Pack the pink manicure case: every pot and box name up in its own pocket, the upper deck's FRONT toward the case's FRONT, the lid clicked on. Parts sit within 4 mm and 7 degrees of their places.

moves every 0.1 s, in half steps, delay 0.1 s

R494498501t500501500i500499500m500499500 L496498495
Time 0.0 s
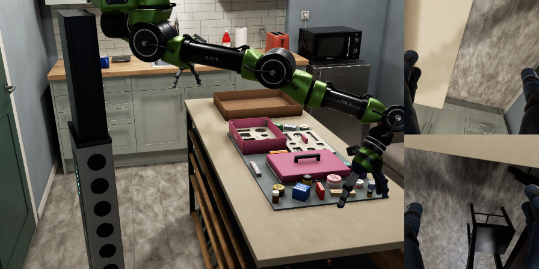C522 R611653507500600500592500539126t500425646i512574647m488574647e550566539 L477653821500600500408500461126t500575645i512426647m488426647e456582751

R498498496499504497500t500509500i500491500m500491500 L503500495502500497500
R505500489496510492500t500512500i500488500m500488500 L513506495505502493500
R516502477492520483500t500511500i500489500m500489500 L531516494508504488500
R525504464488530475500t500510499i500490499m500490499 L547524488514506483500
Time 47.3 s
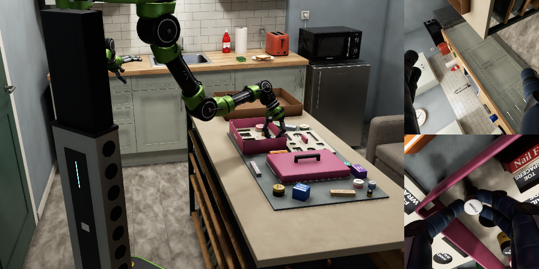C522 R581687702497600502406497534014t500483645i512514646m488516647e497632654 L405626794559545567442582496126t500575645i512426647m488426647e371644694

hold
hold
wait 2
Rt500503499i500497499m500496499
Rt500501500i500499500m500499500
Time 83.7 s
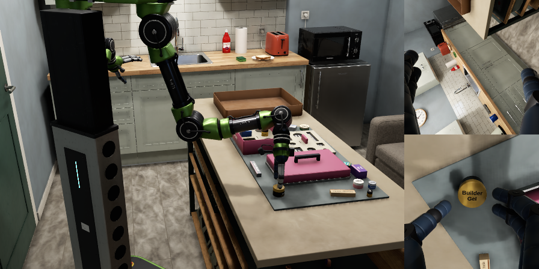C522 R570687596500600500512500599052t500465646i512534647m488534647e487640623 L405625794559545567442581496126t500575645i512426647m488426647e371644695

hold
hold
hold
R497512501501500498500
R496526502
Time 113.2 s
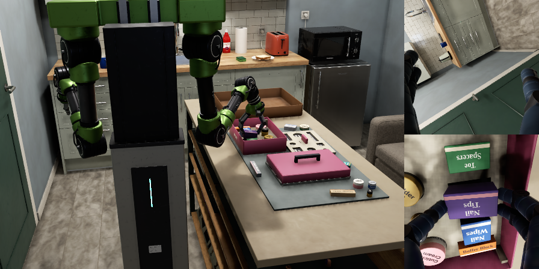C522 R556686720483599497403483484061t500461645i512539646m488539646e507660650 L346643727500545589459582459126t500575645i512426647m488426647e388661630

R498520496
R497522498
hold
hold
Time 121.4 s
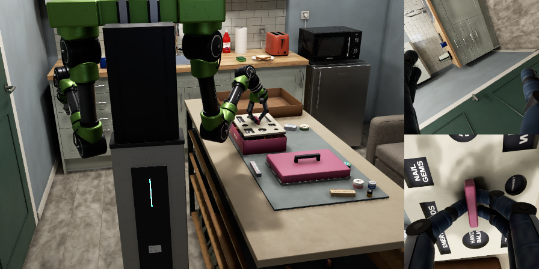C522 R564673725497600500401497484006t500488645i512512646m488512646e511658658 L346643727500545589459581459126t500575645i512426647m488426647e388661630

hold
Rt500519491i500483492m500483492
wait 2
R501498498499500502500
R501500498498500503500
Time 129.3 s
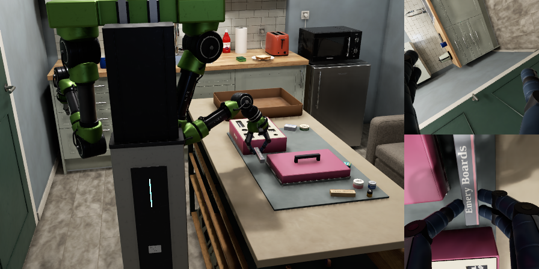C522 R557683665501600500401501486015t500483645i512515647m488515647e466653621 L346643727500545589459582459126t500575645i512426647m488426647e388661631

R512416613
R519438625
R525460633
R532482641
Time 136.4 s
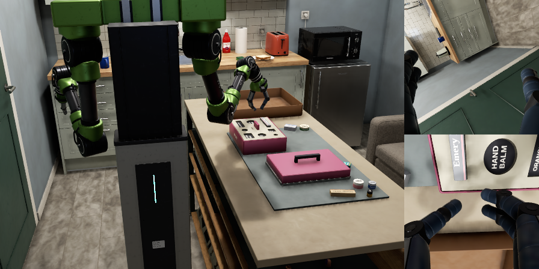C522 R569669762499600499403499478024t500478645i512520647m488520647e519650688 L342643729496545589461581457126t500575645i512426647m488426647e388661635

hold
hold
hold
hold
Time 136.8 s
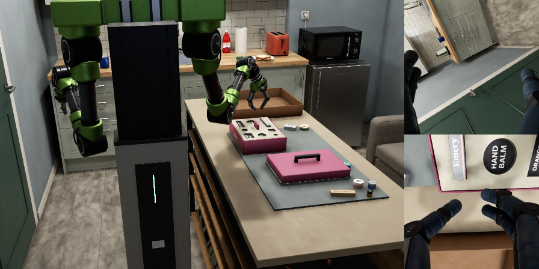C522 R569669761499600499403499478024t500478645i512520647m488520647e519650688 L342643729496545589461582457126t500575645i512426647m488426647e388661634

hold
hold
hold
hold
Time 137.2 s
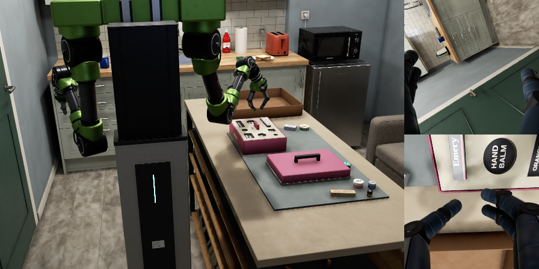C522 R569669762499600499403499478024t500478645i512520647m488520647e519650688 L342643729496545589461581457126t500575645i512426647m488426647e387661634

hold
B499500499
B497501497
B496501495
B495501495
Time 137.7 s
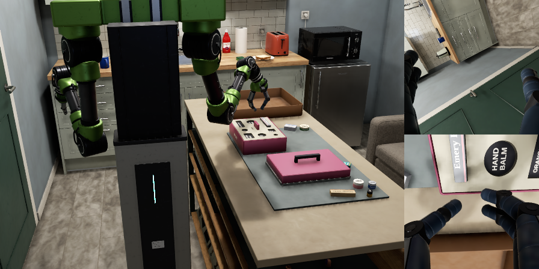C522 R570669760499600499402499478024t500478645i512520647m488520647e519650687 L342643729496545589461581457126t500575645i512426647m488426647e388661634

B496501496
R503498492500504500500t500493500i500507499m500507500 B502500502
R511500484500510500500
R527500465500522500500i500506500
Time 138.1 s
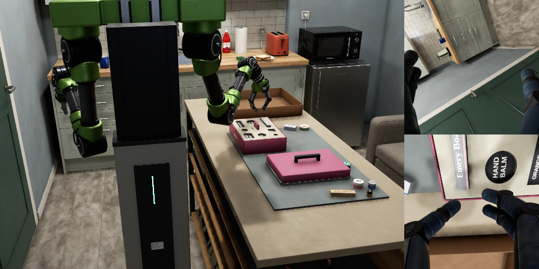C522 R571669758499600499402499480030t500475645i512523647m488523647e519650685 L343642728496545589461582457126t500575645i512426647m488426647e387661633

R549502436500538500500t500498500
R568496404500552500500
R582496384500562500500
R588496379500568500500
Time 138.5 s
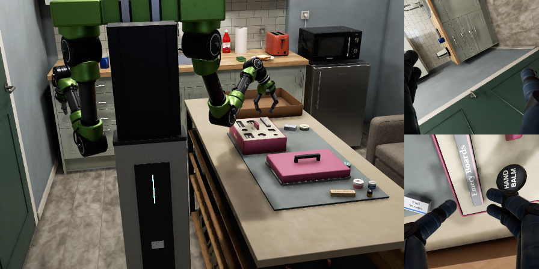C522 R579669748499600499400499502038t500472645i512527647m488527647e521651683 L343643729496545589461581457126t500575645i512426647m488426647e387661634

R588500379500572500500
R590500380498572499500
R591500378498572499500
R592498376498572499500
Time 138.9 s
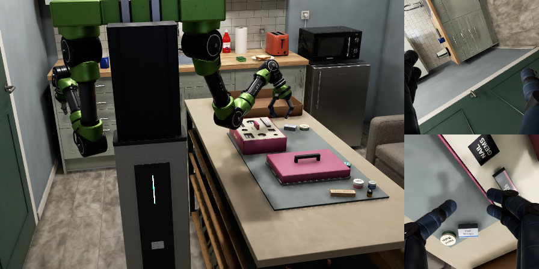C522 R595669727498600500410498544038t500472645i512527647m488527647e527651678 L343643729496545589461581457126t500575645i512426647m488426647e387661634

R590496375499572497500
R589496374499570497500
R588498376500568493500
R589498377500564490500
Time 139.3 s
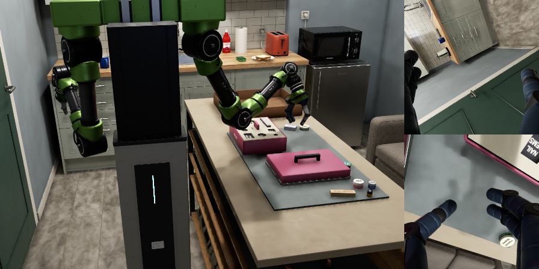C522 R611669705499600501436499577038t500472645i512527647m488527647e535650673 L343642729496545589461582457126t500575645i512426647m488426647e387661634

R589498377502562487500
R588498376503560485500
R589500374503560485500
R588512376503560488500
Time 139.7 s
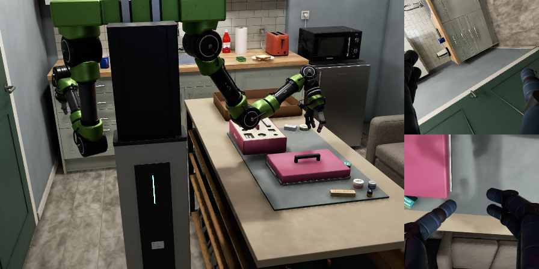C522 R626669684507600501469501595038t500472645i512527647m488527647e544647668 L343643729496545589461581457126t500575645i512426647m488426647e387661634

R588526379506564492500
R584546385507566497500
R579566392505570506500
R567574405505566513500
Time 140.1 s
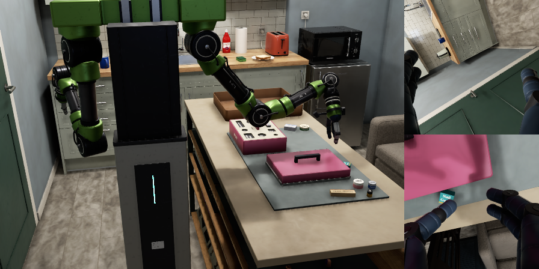C522 R642675664511599501507498600038t500472645i512527647m488527647e554642661 L343643729497545589461581457126t500575645i512426647m488426647e387661634

R555574424503558517500
R538564444500546517500
R519548465499528512500
R506532480499514504500
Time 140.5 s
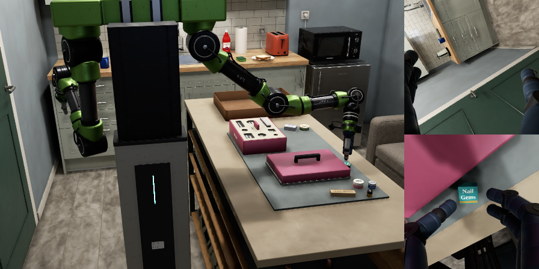C522 R651688651501600500540499592038t500472645i512527647m488527647e570628656 L343642729496545589461582457126t500575645i512426647m488426647e387661634

hold
R498506496
hold
hold
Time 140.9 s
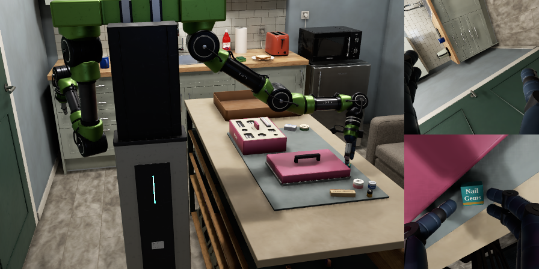C522 R652691650500600500543500590038t500472645i512527647m488527647e574623655 L343643729496545589461581457126t500575645i512426647m488426647e387661634

hold
R499512502
R499524502
R499530502
R498526499t500504500i500495500m500496500
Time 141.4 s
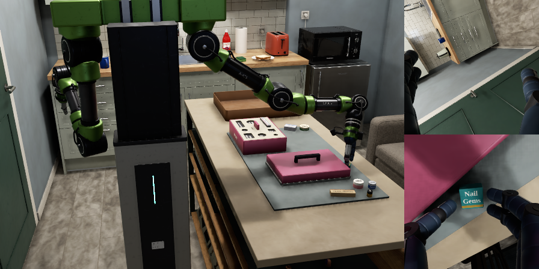C522 R652694650500600500543500590038t500472645i512527647m488527647e575623656 L343643729496545589461581457126t500575645i512426647m488426647e387661634

R498516499t500505500m500495500
Ri500494500m500495500
Rt500505500i500494500m500495500
Rt500499500i500499500m500495500
Rt500502499i500498499m500498499
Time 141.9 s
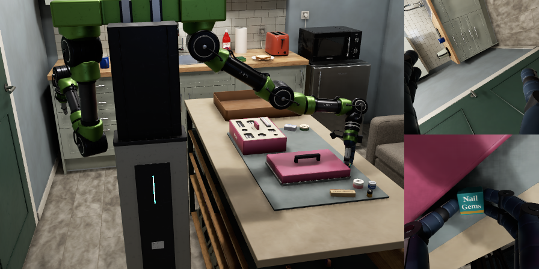C522 R652697650500600500543500590029t500476646i512522647m488523647e576621656 L343643729496545589461581457126t500575645i512426647m488426647e387661634

Rt500506498i500495498m500496498
Rt500510497i500493498m500495498
R497496498i500494498
R497482498m500494498
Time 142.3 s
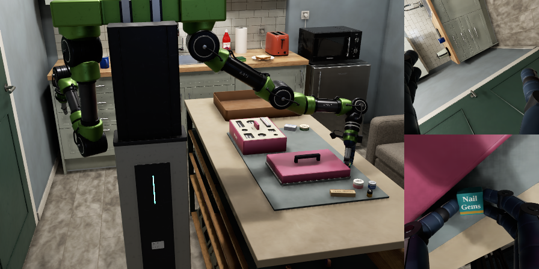C522 R652697650500600500543500590028t500476645i512521647m488522646e576621656 L343643729496545589461581457126t500575645i512426647m488426647e387661634

R496464499500498500500i500493498
R491442506501490496500
R484424513500480490500
R466412528500462486500
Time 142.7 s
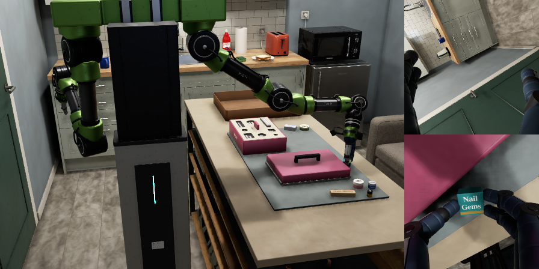C522 R652693650500600500542500591027t500477645i512521646m488521646e573624656 L343643729496545589461581457126t500575645i512426647m488426647e387661634

R446406543496446485500
R428422560494434491500
R418446570494434501500
R414472577495436511500
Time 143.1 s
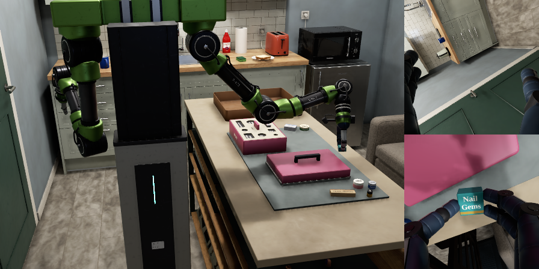C522 R645677658509600500515499599027t500477645i512521646m488521646e559638658 L343643729496545589461581457126t500575645i512426647m488426647e387661634

R414488579498438518500
R414496579497434515500
R415498578499430509500
R412498578499426504500
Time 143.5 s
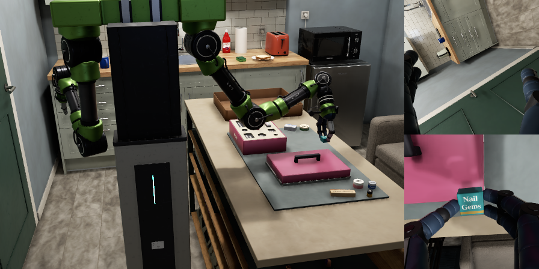C522 R630674671502600500477501597027t500477645i512521646m488521646e548646663 L343643729496545589461581457126t500575645i512426647m488426647e387661634

R411498577502426501500
R411498577502426501500
R412500578500426500500
R414500579500424500500
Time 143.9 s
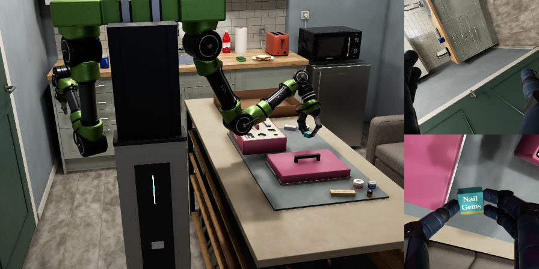C522 R615674685500600500437500578027t500477645i512521646m488521646e534653664 L343643729496545589461581457126t500575645i512426647m488426647e387661634

R414500579500424500500
R414498577502424501500
R414498577502424501500
R415498578502426501500
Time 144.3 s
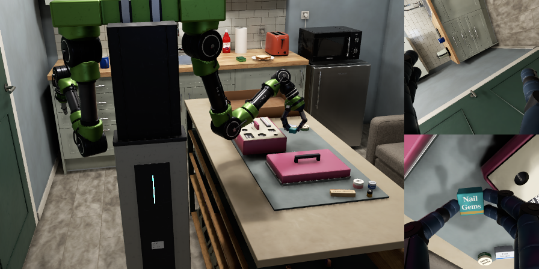C522 R600674700500600499409501542027t500477645i512521646m488521646e522657662 L343643729496545589461581457126t500575645i512426647m488426647e387661634

R416498576502428501500
R425502567502436501500
R439504553502448501500
R459512535502464501500
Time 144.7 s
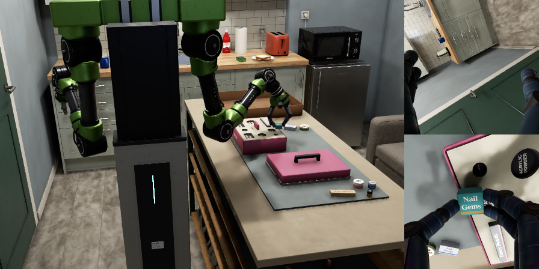C522 R586674713500600499400500500027t500477645i512521646m488521646e514659661 L342643729496545589461581457126t500575645i512426647m488426647e387661634

R478516519502480501500
R491516506
hold
hold
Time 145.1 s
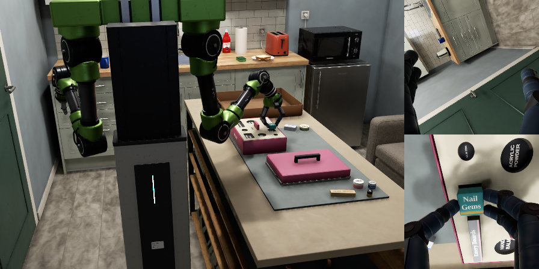C522 R581676718500600500401500484027t500477645i512521646m488521646e511659659 L342643729496545589461581457126t500575645i512426647m488426647e387661634

hold
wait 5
R501504498500498500500
R501508498498498499500
R501516496
